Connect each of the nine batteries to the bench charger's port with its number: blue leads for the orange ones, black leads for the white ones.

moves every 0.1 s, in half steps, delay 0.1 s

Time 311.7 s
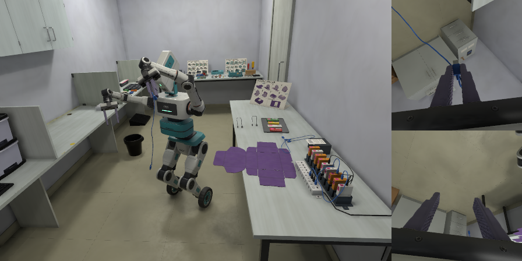C524 R323668662524582448591500542070e319643765 L439587552531558424588453501015e479584628

R502500499 B570505577
B571505578
B572505579
B573506579
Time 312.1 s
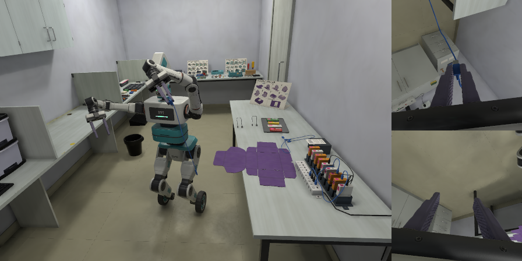C524 R328668599537582456577500564070e294643688 L468587523550558435585453524015e488584605

B573506579
B572505578
B570505576
B569505575
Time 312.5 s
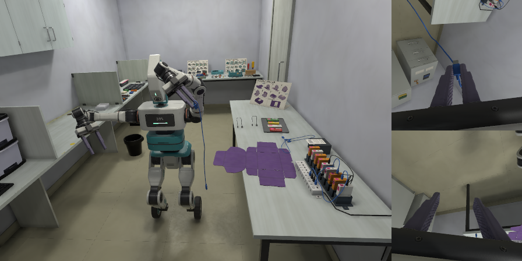C524 R343668550546582465561499579070e291643639 L497587506562558447578453541015e497584592

B567504573
B564504570
B561504567
B558503563
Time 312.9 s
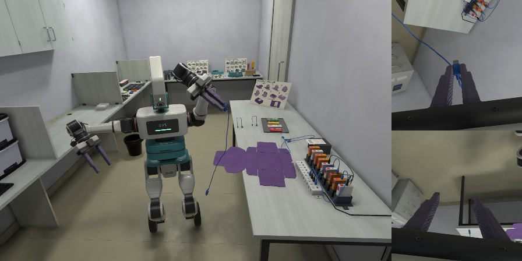C524 R374668498553582478540499592070e304643565 L533587494574558465565453560015e514584577

L500500500 B555503559
B551503555
B546502551
B542501546
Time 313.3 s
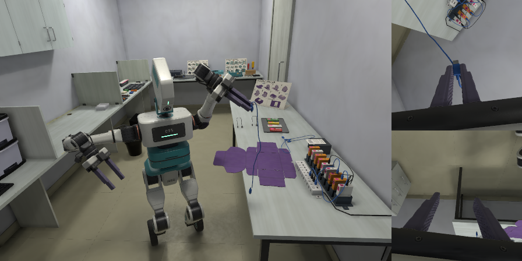C524 R403668467556582487523499597070e321643522 L561587491579558478554453570015e527584569

B537501540
R498500501 B532501534
B526501529
L498498501 B521501523
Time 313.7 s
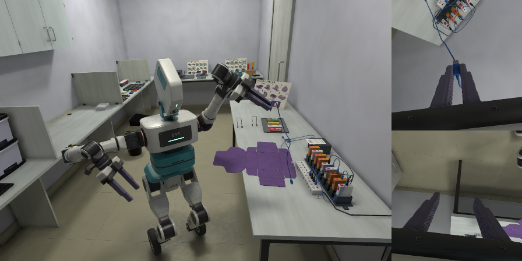C524 R423668451557582493512500599070e333643501 L577587492580558487546453576015e534584566

B516500517
R496500500 L496500498 B510500511
hold
R498498501
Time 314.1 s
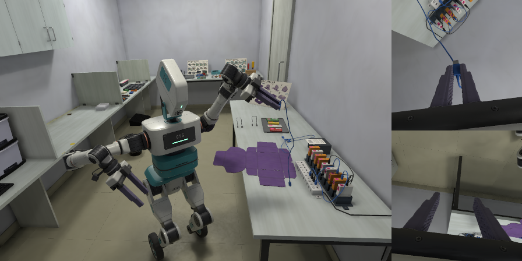C524 R434668444557582497506500600070e341643489 L586587493581558491542453578015e538584565

hold
hold
hold
hold
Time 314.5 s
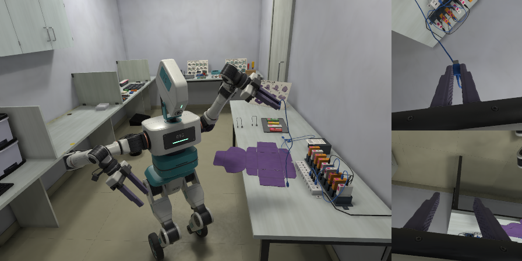C524 R434668444557582496507500600070e341643489 L586587493581558491541453578015e538584565

hold
hold
hold
hold
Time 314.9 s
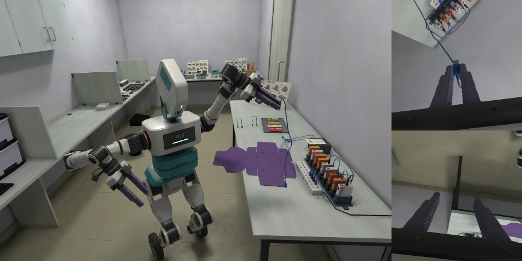C524 R434668444557582496507500600070e341643489 L586587493581558491541453578015e538584565

hold
hold
hold
hold
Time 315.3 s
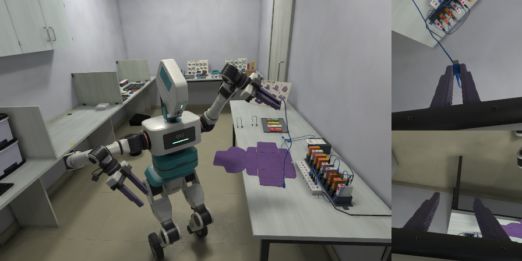C524 R434668444557582496507500600070e341643489 L586587493581558492541453578015e538584565

L507510505
L516524512
L528544521
L538564531
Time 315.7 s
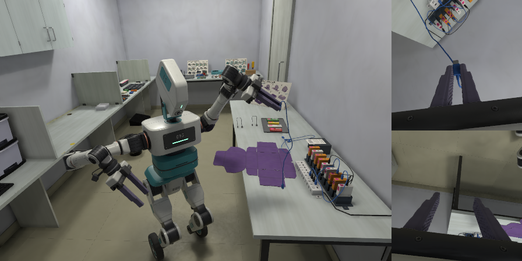C524 R434668444557582496506500600070e341643489 L587590494581557491541453578015e541585567

L550580538
L556590542
L557594543499498503500
L558594545495496503500
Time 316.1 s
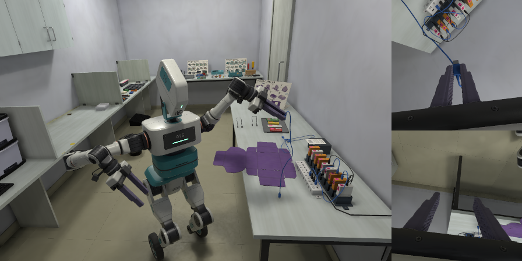C524 R434668444557582497506500600070e341643489 L597606502582557491541453578015e555589579

L558594545490492503500
L558594545486488503500
L557594543483486503500
L557594543480484502500e537550548
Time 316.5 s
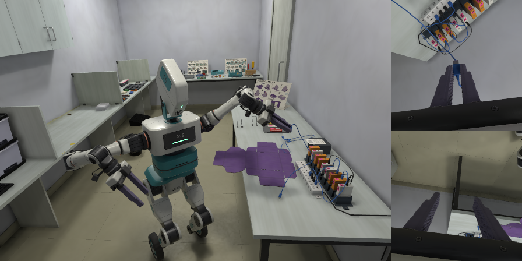C524 R434668444557582497506500600070e341643489 L610627512581558491537460584015e568600591

L557594543479482503500e532550548
L555594544480482505500e533560546
L558594545480484505500e535574545
L558594545479484503500e531584547
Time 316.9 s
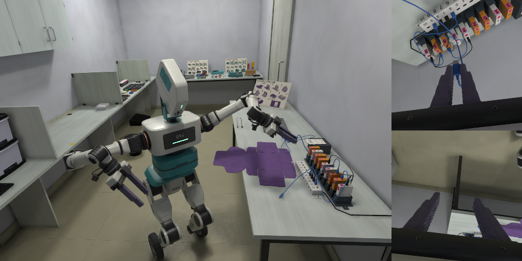C524 R434668444557582496506500600070e341643489 L623648522581558493527475593015e576612602

L558592545478484501500e523582544
L557592543480484502500e513566543
L555596540482486501500e506554535
L553596536485488502500e504554532
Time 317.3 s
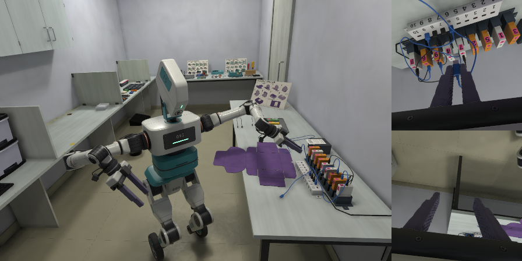C524 R434668444557582496506500600070e341643489 L636669532580559494515490598015e581629611

L548588532489490501500
L540574526491494501500
L526554517
L516534512
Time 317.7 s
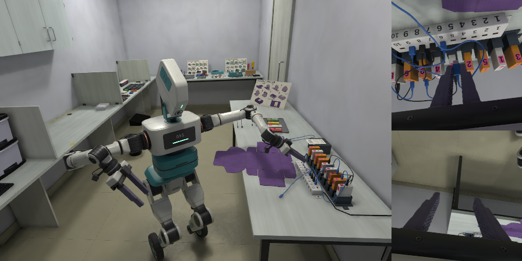C524 R434668444557582496507500600070e341643489 L647690539581559494507500600015e581639617

L507516505
hold
hold
hold
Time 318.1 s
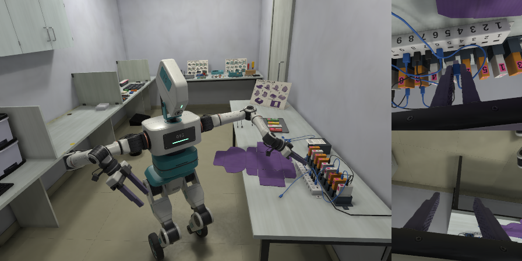C524 R434668444557582496507500600070e341643489 L648693540581559494507500600015e581639617

hold
hold
hold
hold
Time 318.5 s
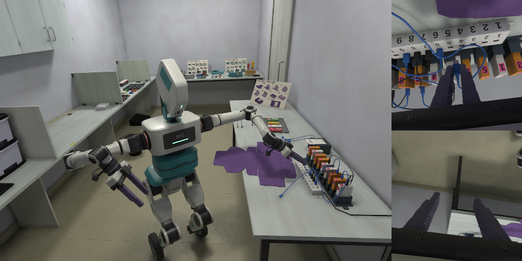C524 R434668444557582496507500600070e341643489 L648693540580559494507500600015e581639617

hold
hold
hold
hold
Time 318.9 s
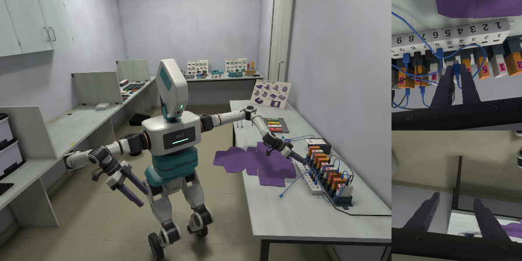C524 R434668444557582496507500600070e341643489 L648693540580559494507500600015e581639617

hold
hold
L509508495501500502500
L516516491
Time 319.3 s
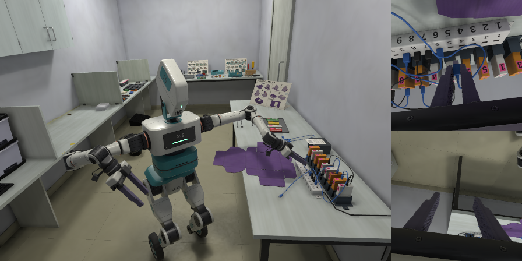C524 R434668444557582496507500600070e341643489 L648693540580559494507500600015e581639617

L521524488500502504500
L521530488
L514530492
L506526499
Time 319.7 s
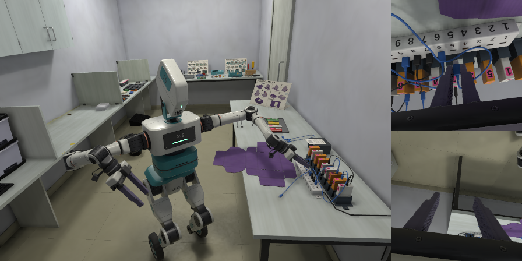C524 R434668444557582496507500600070e341643489 L653699538579561494508500600015e582639613

L501518502
L500514500501500502500
L500512500
L500512500
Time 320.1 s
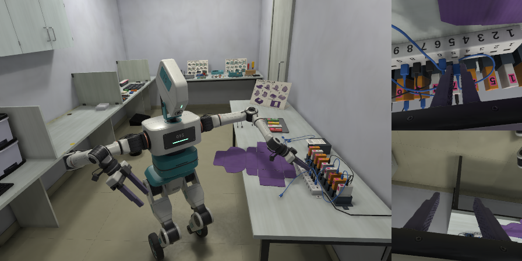C524 R434668444557582496507500600070e341643489 L653702538579561494508500600015e582640612

L500512500
L499516498
L500524500
L500532500
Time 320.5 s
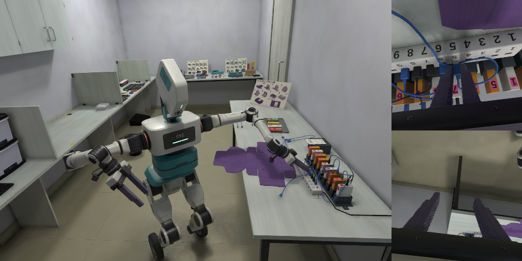C524 R434668444557582496507500600070e341643489 L653704538579561494508500600015e583640611

L501536502
L501536502
L501522502
L501512502
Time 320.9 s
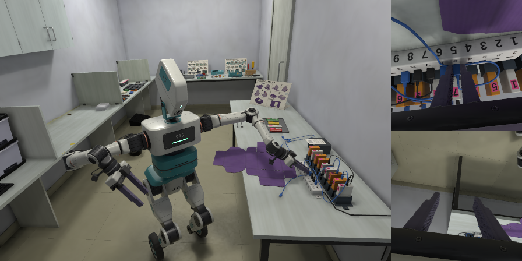C524 R433668444558582496506500600070e341643489 L653706538580559494508500600015e583641610

L501502502
L501494502
L500492500
hold
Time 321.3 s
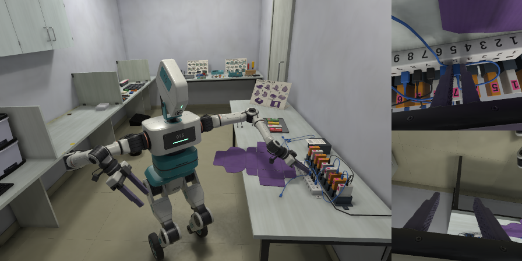C524 R434668444557582496507500600070e341643489 L653706538578562494508500600015e583641611

hold
L500496500
L500500500
L500508500
L500514500500500500500
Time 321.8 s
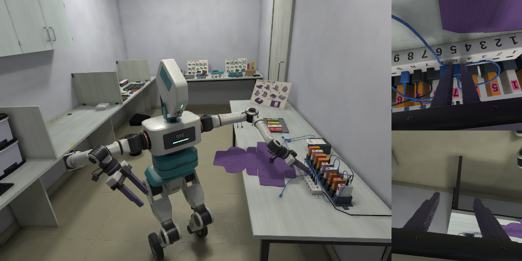C524 R434668444557582496507500600070e341643489 L653706538578562494508500600015e583641611

L500520500
L500522500501500502510
L501518502502502503503
L501512502
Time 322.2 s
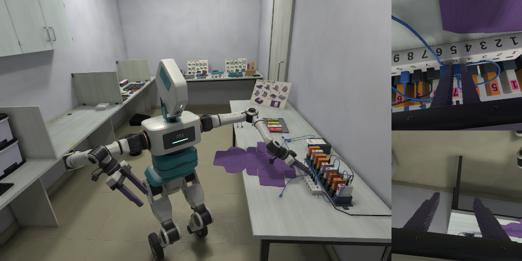C524 R434668444558582496506500600070e341643489 L653706538580560494507500600015e583641610

L501506502
L500496500499500503500
L494492501
L489488501
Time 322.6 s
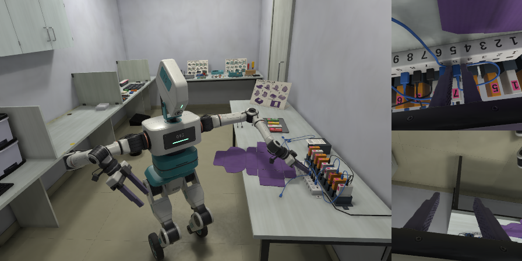C524 R434668444557582496507500600070e341643489 L653706538578562494508500600018e583641612

L480480502
L471470503500500500504
L462458501499498503500
L456448500500496507500
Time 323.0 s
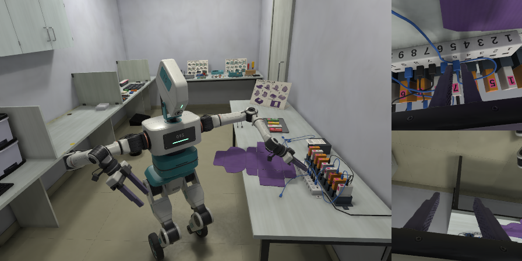C524 R434668444557582496507500600070e341643489 L649701538578562493509500600018e582641614

L451436491496492516500
L448424481491484528500
L445418469486476545500
L444420458480470558540
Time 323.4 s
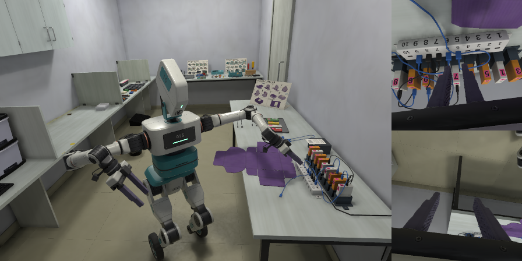C524 R434668444557582496507500600070e341643489 L639688536571571496502505600022e582637614

L441436449475468565500
L439458445472466567500
L438486444470464568500
L438510441469462566500
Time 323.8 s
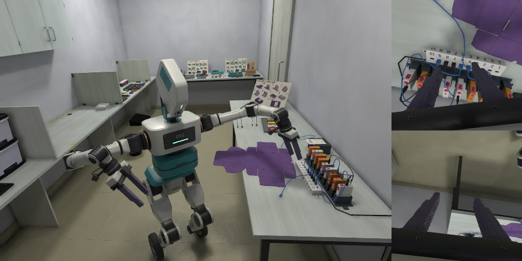C524 R434668444557582496507500600070e341643489 L626674526532594493473517595062e582628600

L441534442468462565500
L445552444465464564500e508538502
L450574445465464559500e508548523
L454590448467464556500
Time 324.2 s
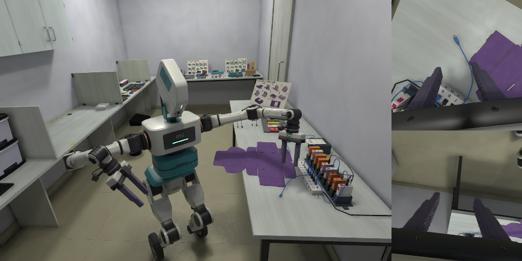C524 R434668444557582496507500600070e341643489 L613680513488595472439516578062e583632595

L461592456471470549500
L470582464473474541500
L479560475480482530500
L487538485489488518500
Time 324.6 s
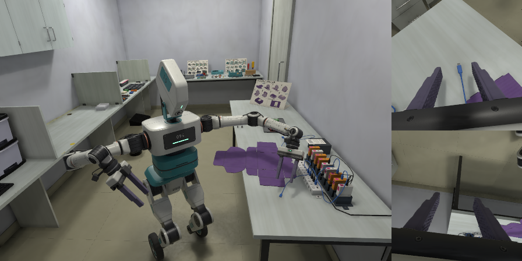C524 R434668444557582496507500600070e341643489 L604698503465577447419503558062e584645600

L494520494495494507500
hold
hold
hold
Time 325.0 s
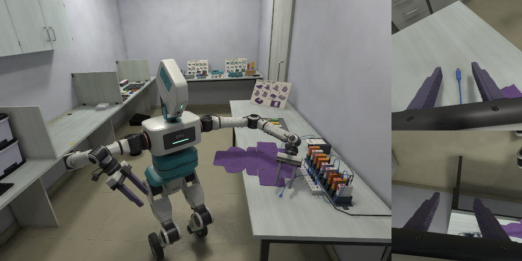C524 R434668444557582496507500600070e341643489 L602703501462571441416499554062e584648601

hold
L498510497499502498464
L497520495497502499500
L495530491498502501500
L495538491498502501500
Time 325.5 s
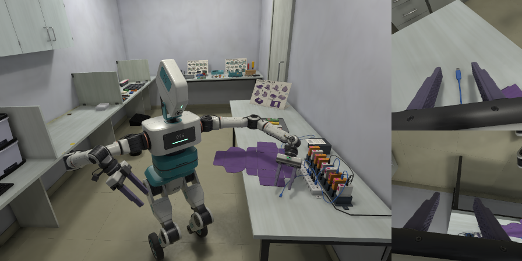C524 R434668444557582496507500600070e341643489 L602706500462571440416500554062e584649601

L495540491498502501500
L497536495
L499528498
L500520500
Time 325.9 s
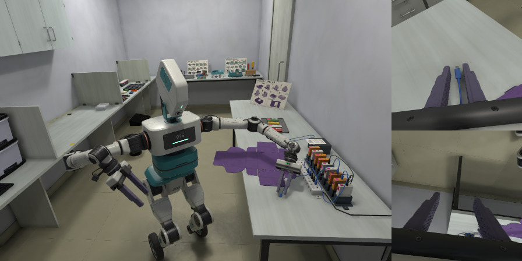C524 R434668444557582496507500600070e341643489 L601715498460570440417500556026e584653598

L500510500
hold
L500504500500500500474
hold
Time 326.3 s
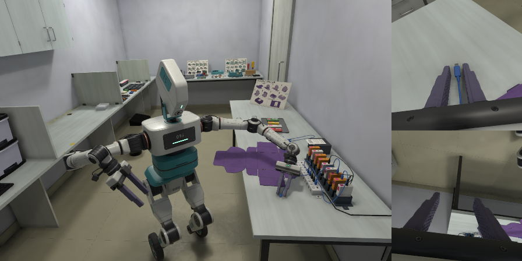C524 R434668444557582496507500600070e341643489 L601716498460569440417500556026e584654598

hold
hold
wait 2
L501494497
L502480499501500497500
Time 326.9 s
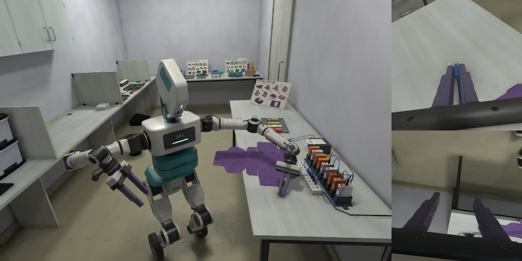C524 R434668444557582496507500600070e341643489 L601716499460569440417500556011e584654598

L503456501500502496500
L504436502499502491500
L511418503501506478500
L520404507503510466500e498450517
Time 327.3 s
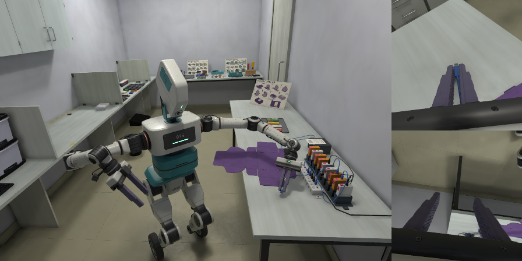C524 R434668444557582496507500600070e341643489 L602707499462571440417503556011e584650600

L531396510505514453500e496440514
L537394513508518442500e495444507
L554404518511520438500
L571418524515520438500
